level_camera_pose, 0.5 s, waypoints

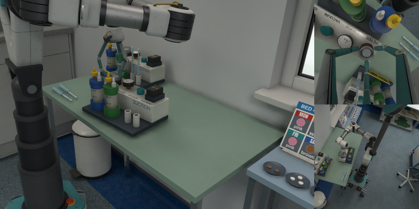R -162 458 1223, 0 100 0, -73 0 68, 56, tips 0 -34 199, 30 17 199, -30 17 199. Base. Camera 1394, 1 44 90, 100 -3 0
R460614556500600500427500568056t500500500i500500500m500500500 B500500500

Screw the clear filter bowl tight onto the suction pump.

R459615556500600500402500519056i499500500
